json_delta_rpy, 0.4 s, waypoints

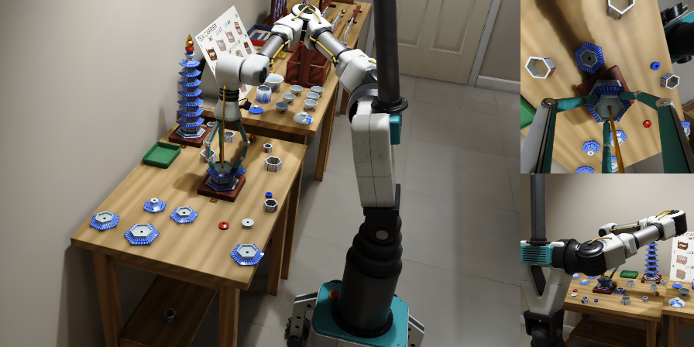R 500 -89 88, -1 16 -99, -50 85 14, 58, tips 0 -28 199, 31 17 200, -38 21 200. Base. Camera 96 1237 979, 18 -81 -55, -97 -25 6

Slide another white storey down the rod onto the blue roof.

{"arm": {"position": {"x": 0.2, "y": 0.1, "z": 0.4}, "grip": 0.45, "thumb": {"thumb_x": 0.0, "thumb_y": -16.0, "thumb_z": 1.0}, "index": {"index_x": 8.0, "index_y": 5.0, "index_z": 0.0}, "middle": {"middle_x": -3.9, "middle_y": 2.9, "middle_z": 0.0}}, "base": {"forward": -0.1, "left": 0.1, "turn_left": 0.0}}
